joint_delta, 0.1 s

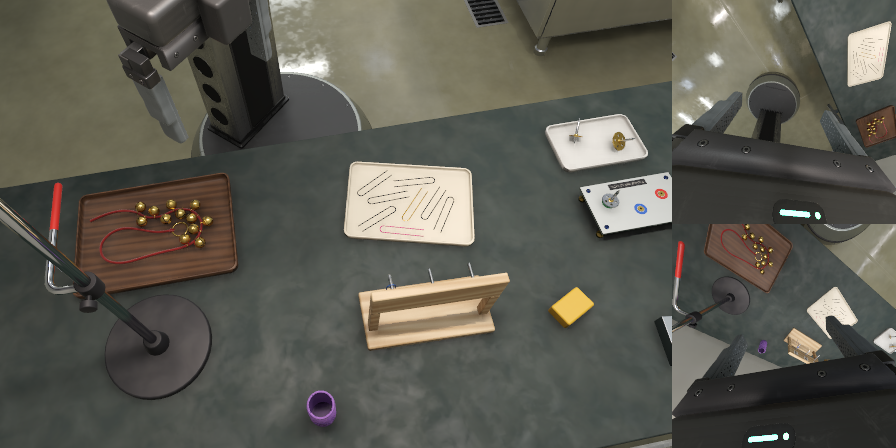R joints -28 131 12 117 -54 21 138, 419 -475 324, 0 0 -100, 0 100 0, 110. L joints 129 -5 -121 102 -48 31 -162, 457 -9 344, 0 0 -100, 0 -100 0, 110. Torso joints 790. Camera 706 -688 669, -29 39 -87, 82 57 -2

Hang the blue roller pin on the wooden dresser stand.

R464491501502520466504500 L495500500500499496499500 T525
